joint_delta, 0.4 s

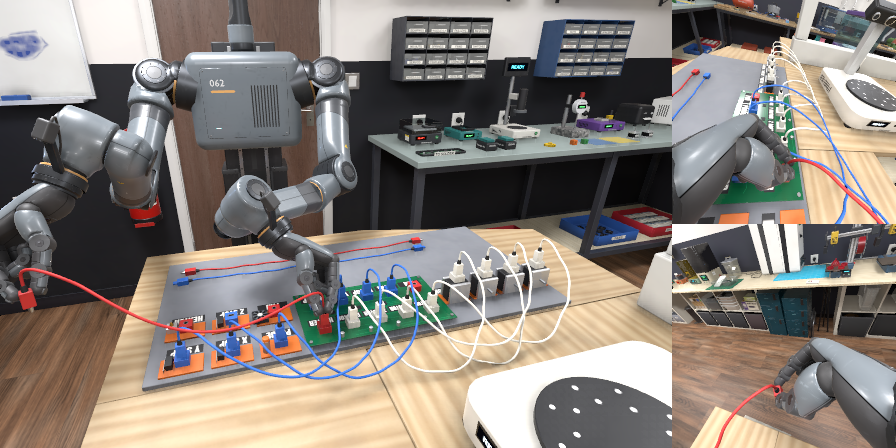R joints 36 14 -8 88 -11 -90 114, 723 -271 181, 64 27 -72, 12 -96 -25, 0, tips 12 35 123, 24 57 125, 6 45 64, -14 43 56. L joints 39 5 -39 71 -17 -103 165, 671 111 62, 71 3 -70, 28 -93 24, 0, tips 16 -38 124, 24 -52 124, 6 -45 64, -13 -42 57. Torso joints 688. Base. Camera 1190 36 444, -90 17 -41, 19 98 -1

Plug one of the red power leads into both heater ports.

R499500500499500501500500t504512497i499488495m500500500r500499500 L492496494491495508509514t501513499i501485501m500501510r500502509 B500500500
